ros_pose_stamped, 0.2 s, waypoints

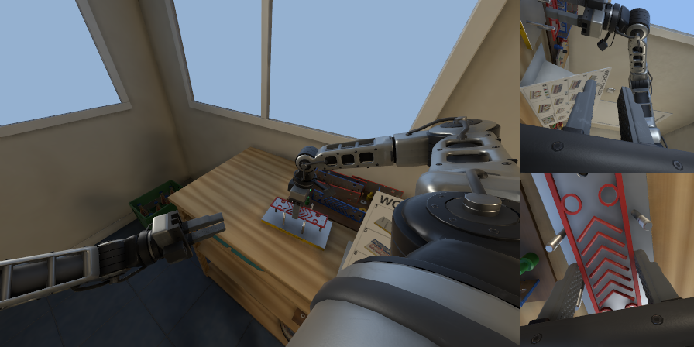R 332 -445 861, 0 0 -100, -31 95 0, 57. L 361 -158 999, -31 -95 1, 1 1 100, 25. Base. Camera 105 -58 1329, 60 -54 -59, -67 -75 0
right_pose: {position: {x: 0.3316, y: -0.4445, z: 0.8610}, orientation: {x: 0.157, y: -0.988, z: -0.001, w: 0.001}}
right_gripper: {position: 0.0572}
left_pose: {position: {x: 0.3612, y: -0.1580, z: 0.9994}, orientation: {x: 0.693, y: -0.110, z: -0.114, w: 0.703}}
left_gripper: {position: 0.0248}
base: {forward: 0.0000, left: 0.0000, turn_left: 0.000}

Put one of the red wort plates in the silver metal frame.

right_pose: {position: {x: 0.3316, y: -0.4445, z: 0.8380}, orientation: {x: 0.157, y: -0.988, z: 0.000, w: 0.001}}
right_gripper: {position: 0.0473}
left_pose: {position: {x: 0.3611, y: -0.1579, z: 0.9995}, orientation: {x: 0.693, y: -0.111, z: -0.114, w: 0.703}}
